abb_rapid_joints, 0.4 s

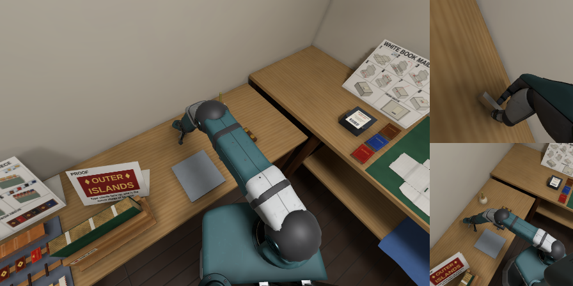R joints -29 77 70 -8 -26, 656 333 24, 22 -18 -96, 64 77 0, 5, tips 15 32 124, 16 61 125, 6 44 74. Torso joints 785. Base. Head -2 58. Camera 9 171 923, 53 -2 -85, -3 -100 0
MoveAbsJ [-29.3,77.3,70.3,-7.6,-26.4], vmax, fine, tool0;
g_MoveTo 5.5;
Set_thumb [14.6,32.2,123.9];
Set_index [15.6,61.4,125.2];
Set_middle [6.2,43.9,73.6];
Set_torso [785.2];
Set_base [0.0,0.0,0.0];
Set_head [-1.9,57.9];

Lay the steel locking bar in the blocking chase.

MoveAbsJ [-29.9,76.9,72.9,-12.5,-34.8], vmax, fine, tool0;
g_MoveTo 0.2;
Set_thumb [15.1,35.9,123.1];
Set_index [15.7,55.3,125.3];
Set_middle [6.1,43.9,73.8];
